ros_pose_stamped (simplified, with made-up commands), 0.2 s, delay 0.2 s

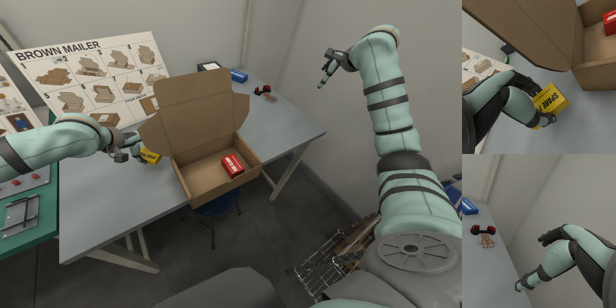R 590 -567 1037, 36 0 -93, 69 -68 26, 79, tips 13 -6 104, 18 85 105, 3 85 105. L 571 57 863, -5 -14 -99, -78 63 -5, 38, tips 13 -13 105, 18 -64 105, 3 -64 105. Base. Head -22 40. Camera 177 -33 1295, 56 -29 -77, -37 -93 8
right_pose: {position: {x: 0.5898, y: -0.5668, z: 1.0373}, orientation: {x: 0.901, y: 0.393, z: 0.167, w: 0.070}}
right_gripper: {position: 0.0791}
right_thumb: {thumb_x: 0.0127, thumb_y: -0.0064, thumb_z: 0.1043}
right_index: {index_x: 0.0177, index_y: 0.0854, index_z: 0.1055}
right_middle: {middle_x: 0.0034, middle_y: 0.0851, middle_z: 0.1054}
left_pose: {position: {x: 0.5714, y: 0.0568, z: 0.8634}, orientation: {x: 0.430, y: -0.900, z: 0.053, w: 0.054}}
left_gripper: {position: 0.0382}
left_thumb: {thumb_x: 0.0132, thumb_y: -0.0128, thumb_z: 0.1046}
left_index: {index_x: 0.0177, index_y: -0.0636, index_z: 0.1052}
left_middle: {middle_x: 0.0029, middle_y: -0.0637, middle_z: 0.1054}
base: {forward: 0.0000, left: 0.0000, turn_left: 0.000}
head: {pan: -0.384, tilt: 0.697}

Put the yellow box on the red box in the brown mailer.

right_pose: {position: {x: 0.5899, y: -0.5670, z: 1.0371}, orientation: {x: 0.901, y: 0.393, z: 0.167, w: 0.070}}
right_gripper: {position: 0.0787}
right_thumb: {thumb_x: 0.0128, thumb_y: -0.0064, thumb_z: 0.1043}
right_index: {index_x: 0.0176, index_y: 0.0848, index_z: 0.1055}
right_middle: {middle_x: 0.0034, middle_y: 0.0846, middle_z: 0.1054}
left_pose: {position: {x: 0.5718, y: 0.0565, z: 0.9161}, orientation: {x: 0.428, y: -0.901, z: 0.052, w: 0.055}}
left_gripper: {position: 0.0234}
left_thumb: {thumb_x: 0.0155, thumb_y: -0.0432, thumb_z: 0.0956}
left_index: {index_x: 0.0170, index_y: -0.0446, index_z: 0.1002}
left_middle: {middle_x: 0.0033, middle_y: -0.0511, middle_z: 0.1020}
base: {forward: -0.0003, left: 0.0000, turn_left: 0.000}
